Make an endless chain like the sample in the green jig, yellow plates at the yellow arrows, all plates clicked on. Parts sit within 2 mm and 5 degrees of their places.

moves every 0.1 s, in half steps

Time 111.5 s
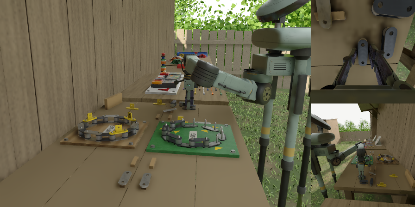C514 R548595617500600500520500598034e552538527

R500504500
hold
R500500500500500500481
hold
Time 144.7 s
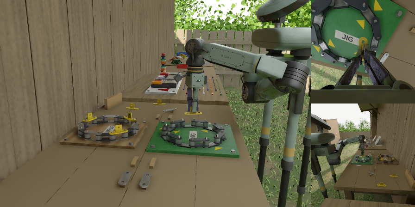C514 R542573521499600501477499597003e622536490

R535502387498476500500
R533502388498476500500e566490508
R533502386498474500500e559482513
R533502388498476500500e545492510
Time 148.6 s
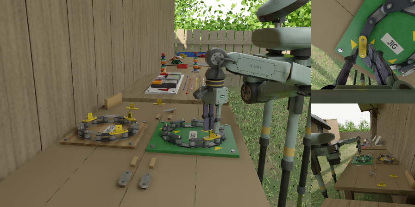C514 R553578486500600500451500587033e641539490

R481458569500510500500
R474476592500512500500
R468492608500514500500
R467500614502514500500
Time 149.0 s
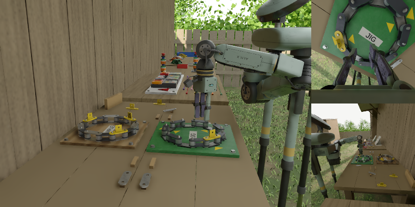C514 R547574507500600499460501592034e635534491

R467502612502514500500
R467500612502514500500
R467500612502514500500e426498500
R467500614502514500500e413512497
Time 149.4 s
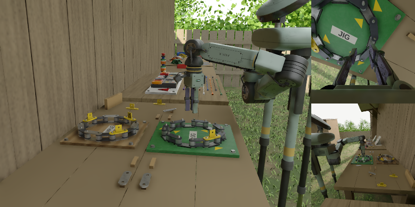C514 R540574531500600500470500595034e621531492

R467502612502514500500e412500507
R469500614500514500500e411482522
R469500612500514500500e416476529
R467500612502514500500e401498530
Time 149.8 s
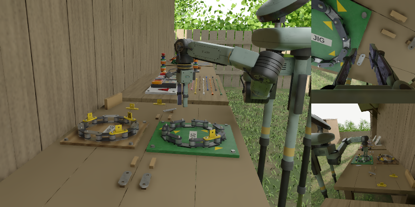C514 R533574556500600499480501598034e602528496

R468500610502512500500e395512532
R468502610502512500500
R468500610502514500500e402500554
R467500614502516500500e396512561
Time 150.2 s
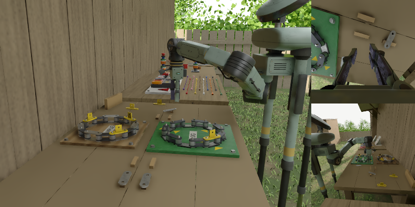C514 R526574580501600500490500600034e579528505

R465502611502514502500e405508569
R467500614502514502500
R469498612500514502500
R468500610500512500500
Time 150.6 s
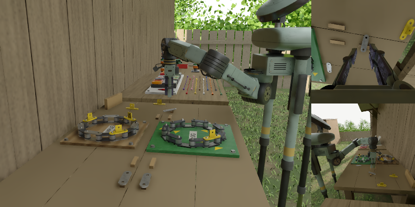C514 R519574605501600499501501600034e560528523

R465500611502512500500
R467500614502514502500
R467502612502514502500
R466508607502514502500
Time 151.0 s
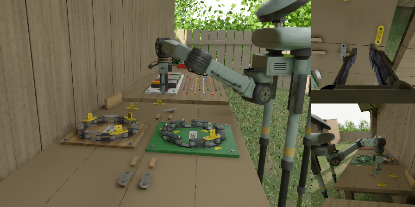C514 R512574629501600499511501599034e547527545

R468516601502514502500
R477536575502512500500
R487550542502508500500
R491544514502506502500
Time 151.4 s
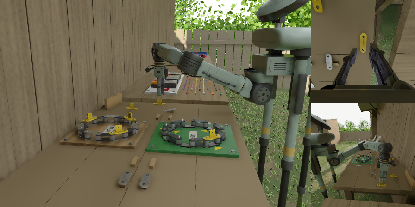C514 R508582643501600500519500598034e541531560

R496530501
R498518498
R500512498
hold
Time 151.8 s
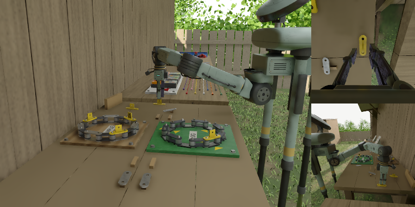C514 R508586643500600500519500598034e540533559

hold
hold
R498514500500500500484
R498526500
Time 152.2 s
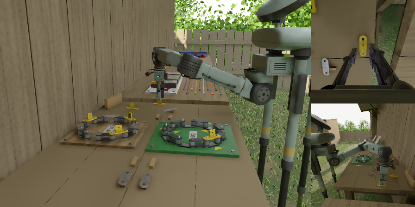C514 R507588643500600500519500598032e540534559

R498534500
R500530500
R500520500
R500512500
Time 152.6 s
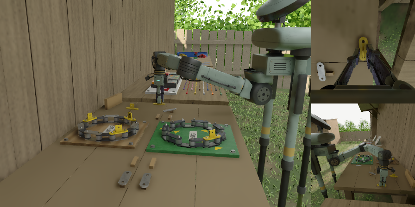C514 R507593643500600500519500598018e539536559

hold
hold
R500500500500498500482
hold
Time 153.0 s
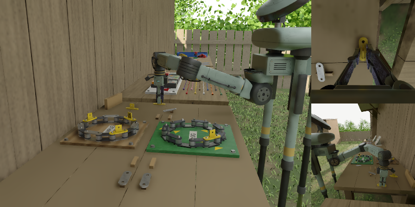C514 R507594643500600500518500598014e539536558

hold
hold
hold
hold
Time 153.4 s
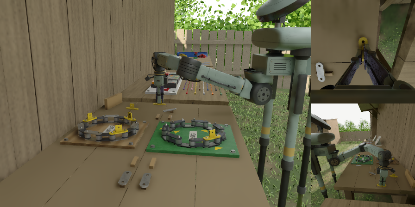C514 R507594643500600500518500598003e539536558

hold
hold
hold
hold
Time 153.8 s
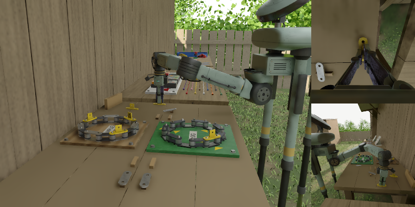C514 R507594643500600500518500598003e539536558

R500478500500502500500
R503454497500506500500
R511430480500510500500e511478486
R519418461500512500500
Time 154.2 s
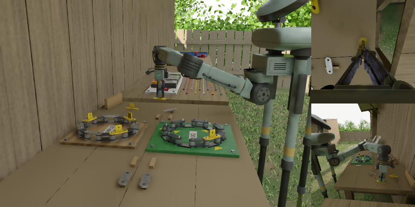C514 R509583640500600500524500597003e541533557

R529428433500514500500
R540450411498514498500
R545472395498516498500
R548488392498516498500
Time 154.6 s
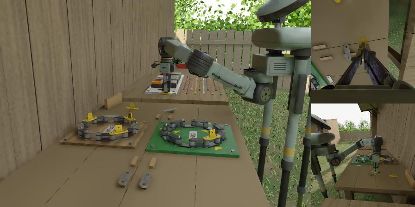C514 R517573621499600500534500594003e548529541

R549498390498516498500
R548500392498516498500
R549500390498516498500
R551500390500516498500e565534408
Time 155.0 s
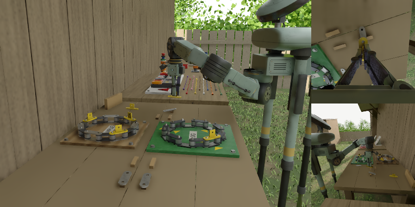C514 R528573597499600500545500589003e561531519

R550502392500514498500e568540415
R549502390498516498500e590520417
R549500390498516498500e604504427
R550500392498516500500e621494434
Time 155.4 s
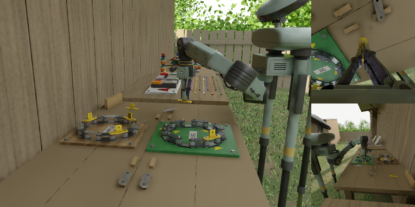C514 R539573574499600501555500583003e580537501

R548502392498516500500e627496444
R548502392498516498500e627502454
R549500390500516498500e632502466
R551500390500516498500e638496479
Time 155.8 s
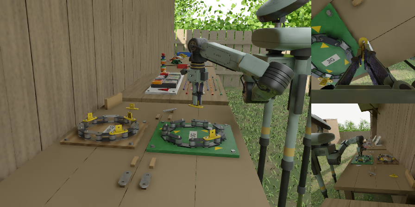C514 R549573550499600501565500576003e608537490

R551500390498514498500e632502488
R547502396498514500500e620500502
R538510412498514500500e603500506
R529518435498510500500e577492513
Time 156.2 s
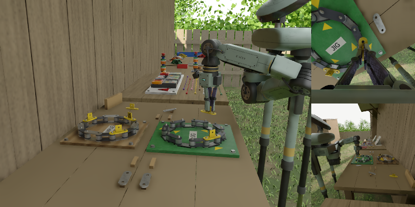C514 R559574530500600500573500569003e635537490

R516522467e541494509
R505522489500502500500e516504501
R498516500
R500510500
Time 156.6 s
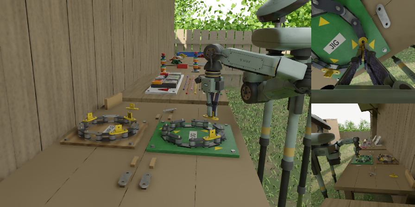C514 R560578527500600500574500568003e640538491

R500506500
R500502500
hold
hold
R500506500
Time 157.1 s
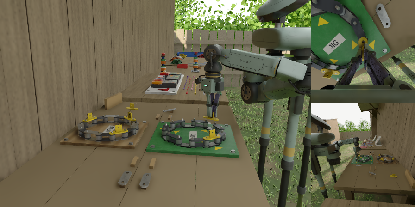C514 R560579527500600500574500568003e640538491

R500510500
R500512500
R500512500
R500512500
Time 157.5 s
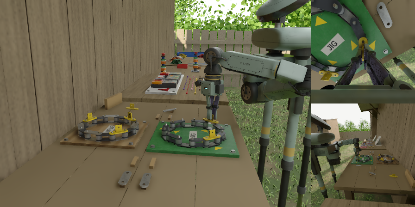C514 R560582527500600500574500568003e641539490

R500510500
R500508500
R500508500
R500510500
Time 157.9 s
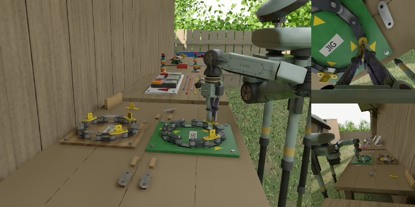C514 R560583527500600500574500568003e641540490

R500516500
R500520500
R500524500
R500524500
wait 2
R500512500
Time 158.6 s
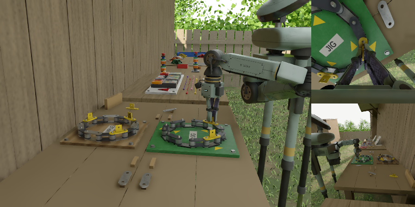C514 R560584527499600500573500568003e641540490

R500502500500500498516
R500500500
hold
hold
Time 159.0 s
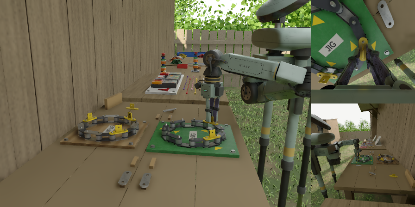C514 R560584527500600500573500568020e640540490

hold
hold
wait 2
R500484500500500500512
R499466504500498500500
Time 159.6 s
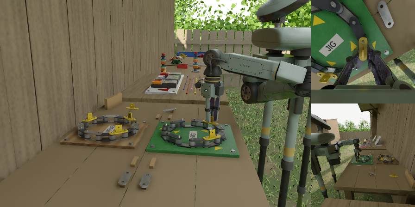C514 R560582527500600500573500568023e640540490

R497456524500482500500
R493458550500466500500
R492472576500456500500e459460509
R490494592500452500500e436480500
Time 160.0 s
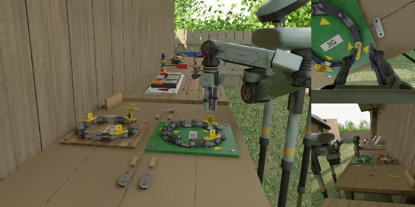C514 R559574537500600500557500582034e635531493

R488522592500450500500e431490497
R491544580500452500500e434504494
R495554552502460500500e452514494
R497554522502470500500e475524491
